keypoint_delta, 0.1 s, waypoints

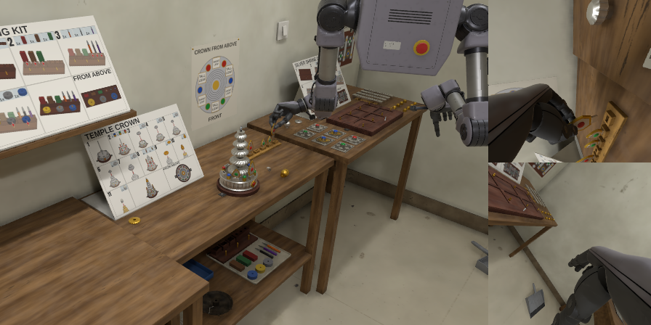R 844 700 1789, 39 92 7, 43 -25 87, 96, tips 15 -12 123, 26 105 124, 5 106 125, -16 106 122, -40 102 103. L 177 795 1941, -54 56 -63, 77 2 -64, 0, tips 15 -41 125, 21 -56 125, 5 -54 125, -11 -40 60, -27 -38 55. Base. Camera 888, 2 45 89, 100 -5 0

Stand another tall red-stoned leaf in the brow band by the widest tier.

R500499500497501500498503500t500500500 L438488483528518498526519495t502488496i500505498m500505498r500499498l500500498 B500500500
